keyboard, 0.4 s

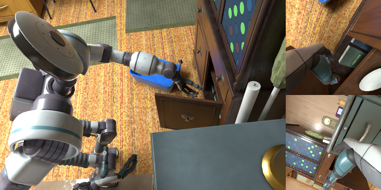R -260 1059 359, 32 -22 92, 94 1 -33, 119, tips 21 -14 152, 30 130 154, 6 130 155. L 177 1378 878, 86 26 -44, 23 -97 -11, 61, tips 22 -17 153, 30 -98 155, 6 -99 154. Camera 1778, -12 84 53, 99 14 0

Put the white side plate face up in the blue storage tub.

L> d30 f2 w14 q1 x1
